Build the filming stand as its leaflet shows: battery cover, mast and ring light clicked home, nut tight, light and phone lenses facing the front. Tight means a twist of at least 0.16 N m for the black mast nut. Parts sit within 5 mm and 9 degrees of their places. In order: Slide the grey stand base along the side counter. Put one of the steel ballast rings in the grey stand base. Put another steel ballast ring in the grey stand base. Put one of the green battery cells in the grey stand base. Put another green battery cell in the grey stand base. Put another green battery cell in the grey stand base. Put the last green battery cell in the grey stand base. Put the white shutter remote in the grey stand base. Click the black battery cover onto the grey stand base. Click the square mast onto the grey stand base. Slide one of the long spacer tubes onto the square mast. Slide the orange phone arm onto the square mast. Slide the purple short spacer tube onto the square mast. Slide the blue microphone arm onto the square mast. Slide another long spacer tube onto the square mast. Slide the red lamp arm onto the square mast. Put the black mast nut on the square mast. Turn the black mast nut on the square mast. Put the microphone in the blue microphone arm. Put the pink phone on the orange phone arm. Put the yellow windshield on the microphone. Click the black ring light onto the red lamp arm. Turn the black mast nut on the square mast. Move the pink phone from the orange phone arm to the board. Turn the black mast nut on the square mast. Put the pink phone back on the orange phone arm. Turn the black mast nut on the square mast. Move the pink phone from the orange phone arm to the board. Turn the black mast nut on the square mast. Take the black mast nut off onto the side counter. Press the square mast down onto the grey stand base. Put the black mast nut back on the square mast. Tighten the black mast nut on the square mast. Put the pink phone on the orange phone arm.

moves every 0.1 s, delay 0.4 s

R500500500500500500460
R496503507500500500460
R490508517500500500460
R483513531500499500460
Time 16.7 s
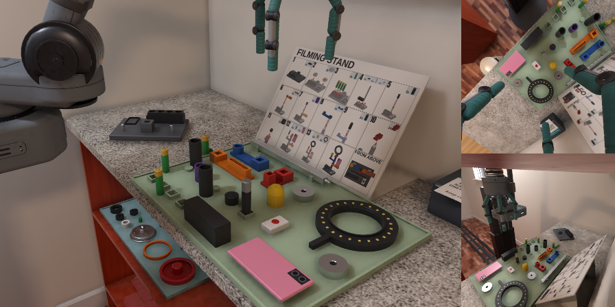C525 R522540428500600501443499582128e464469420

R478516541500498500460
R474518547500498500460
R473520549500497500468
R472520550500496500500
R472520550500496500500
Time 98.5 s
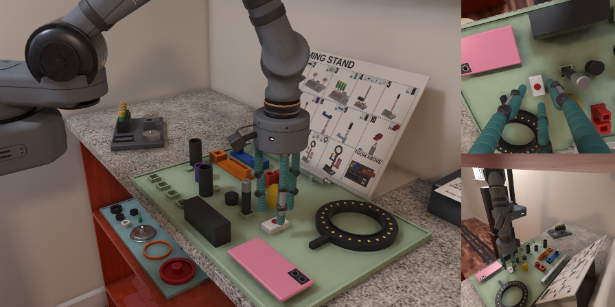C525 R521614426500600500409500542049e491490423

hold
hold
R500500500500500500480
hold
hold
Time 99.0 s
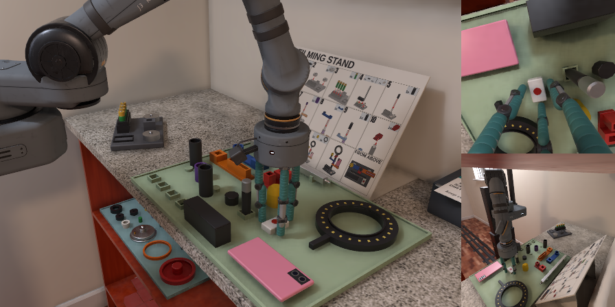C525 R521619426500600500409500542049e493494424

hold
hold
hold
hold
R500496500
R500491500
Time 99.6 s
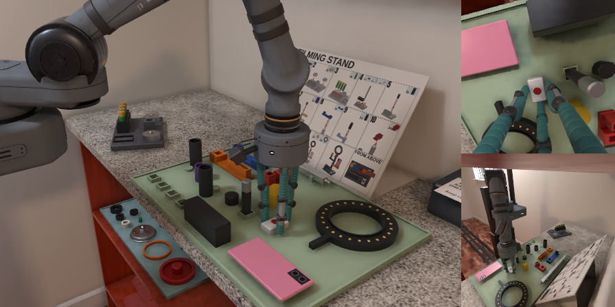C525 R521619426500600500409500542036e493494424

R500485500
R500482500
R500484500
R500488500
R500494500
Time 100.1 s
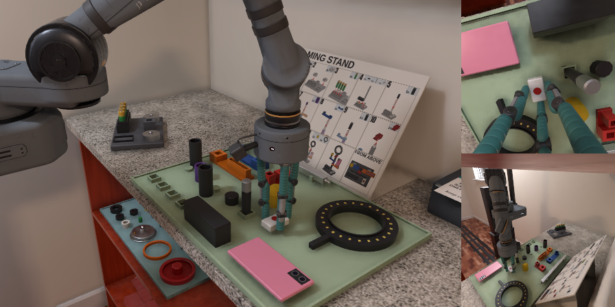C525 R521616426500600500409500542036e491491423

R500498500
hold
hold
R499487501
R497472503
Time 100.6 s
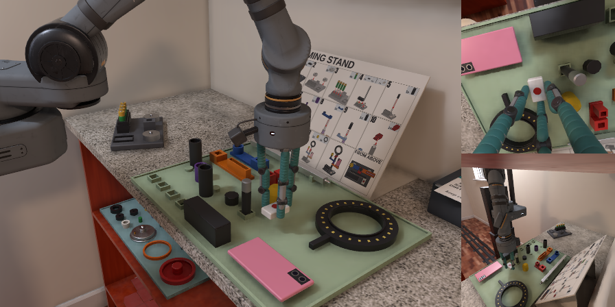C525 R521610426500600500409500542036e488488423

R490460510500501500500
R482456518500503501504
R473461529500504501500
R466469537500504501500
R461479542500505501500
R458487544500505502500
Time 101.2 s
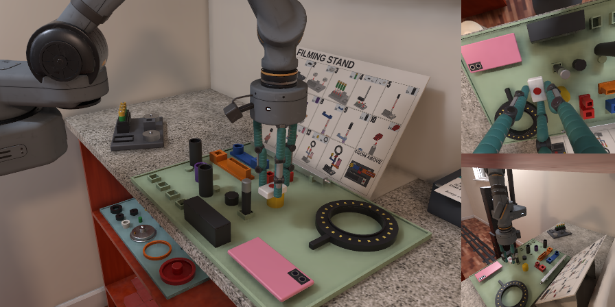C525 R517595430501600500410501544036e477477425

R457493545500505501500
R458497545500506501500
R457500545500506501500
R457503545500506501500
R458505545501506501500
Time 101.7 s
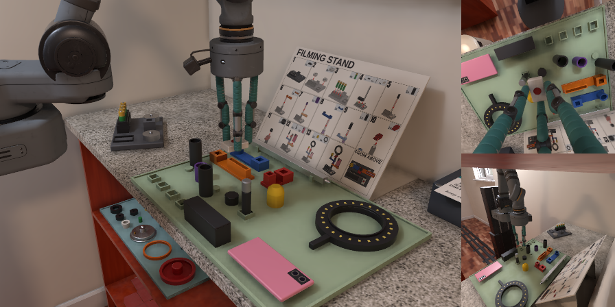C525 R497584452501600500415501552036e458468437

R458507545501506501500
R458508544501506501500
R458509544500506501500
R458511544500506501500
R459512543501506500500
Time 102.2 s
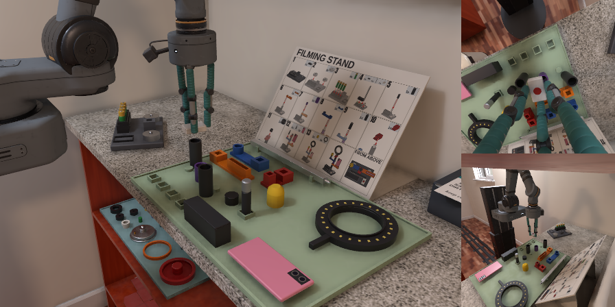C525 R474586476501600500421501562036e446466452

R459513543501506500500
R459514543501505501500
R460515543501505501500
R460517543501505500500
R460519542501505500500
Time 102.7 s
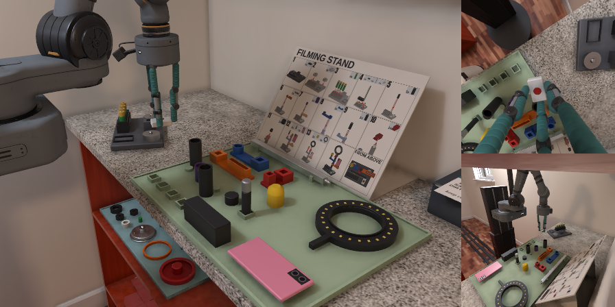C525 R449593502500600499430501571036e437468473

R461521541501504500500
R465524537501503500500
R471526531502502501500
R482525520502501501500
R493521510
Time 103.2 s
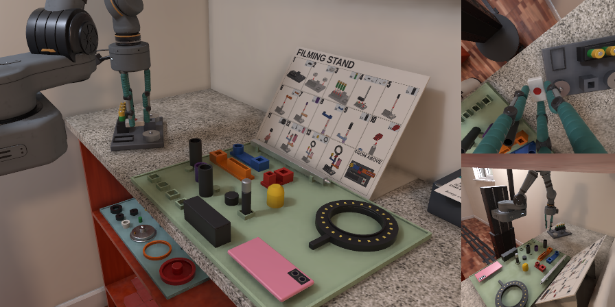C525 R428603524501600498436502577036e424476497

R498512503
hold
hold
R501499500
R501500500
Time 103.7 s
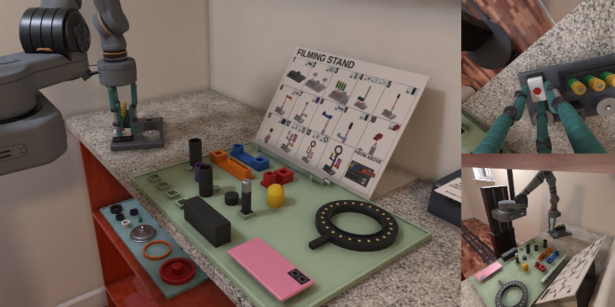C525 R421613532500600500437500578036e418485511

R501502500
R501504500499501500500
R501504500
R500504500
R500505500
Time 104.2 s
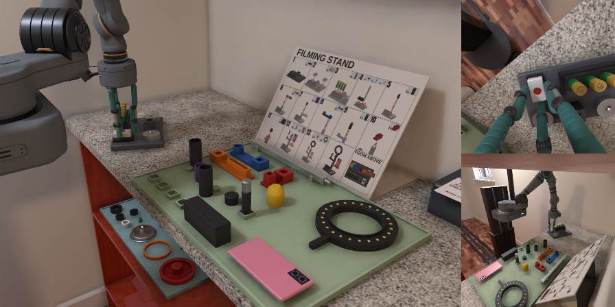C525 R421614531500600500437500578036e419485511

R500504500
R500502500
hold
R500500500
hold
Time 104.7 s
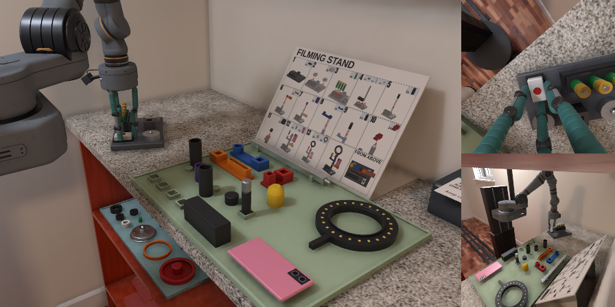C525 R421616532500600499437501578036e419487513

R500500500500500499512
hold
hold
hold
R501498500
R501488499
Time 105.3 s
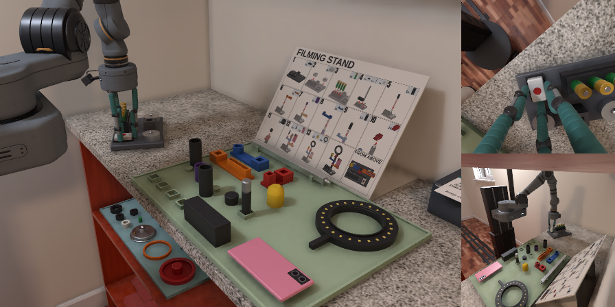C525 R421616532501600499437501578041e418487513

R503477495500500500516
R511472481500501501500
R520473468500503501500
R527478457500505500500
R530485453499507500500
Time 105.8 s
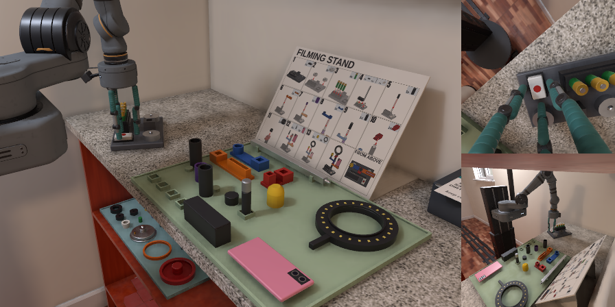C525 R422611531501600499437501578049e419483509

R527490455499507500500e524488464
R525493460499507500500e524492464
R525494460499507500500e525495460
R527494456499508500500e526496453
R529495452500509501500e527498449
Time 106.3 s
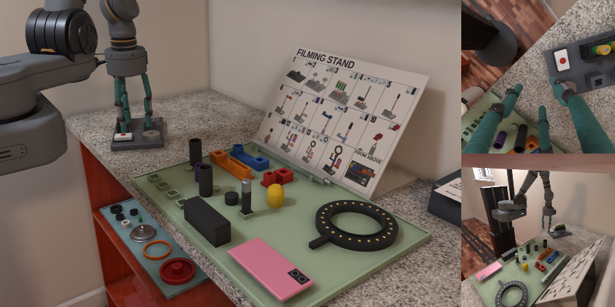C525 R435601510500600500445500584064e429472489

R530495450500510501500e525499448
R531496449500510501500e522498449
R532497449500510500500e519499450
R532498449499510500500e516501450
R532498448499510500500e514504452
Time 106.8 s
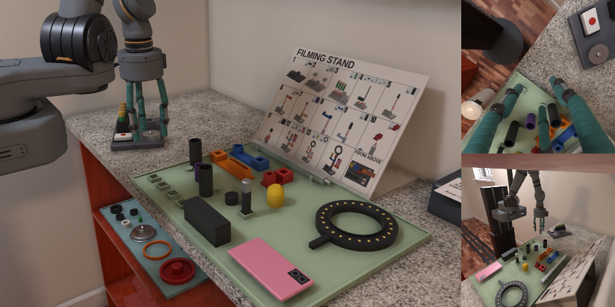C525 R450597485500600500459500591064e442470463

R532499448500510500500e512505452
R532501449500509500500e510505454
R531503448500509500500e511507459
R531504448499509500500e513506465
R531507451499508500500e515507469
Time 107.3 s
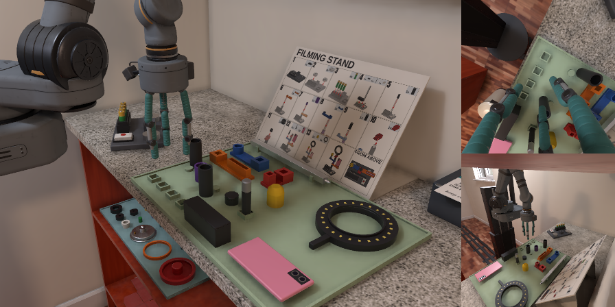C525 R467596458500600500476500597064e451470436

R528513455499506499500e519511476
R523517463500504499500
R514519478
R507517490
R502510497
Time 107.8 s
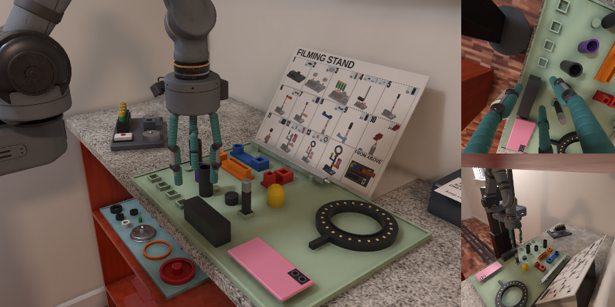C525 R483600431499600500490500600064e459475417

hold
R500500500
hold
R500501501
R500505500
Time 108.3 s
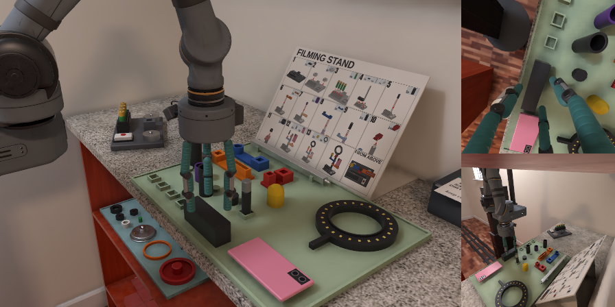C525 R487607425499600501492499600064e465479415

R500510500
R500516500
R500518500
R500514500
R500508500
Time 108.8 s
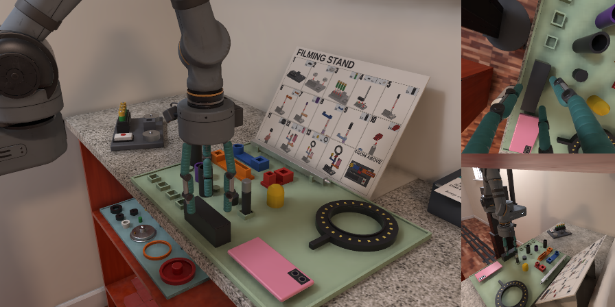C525 R487610425500600500492500600064e467481416

hold
hold
R500500500500500500479
hold
hold
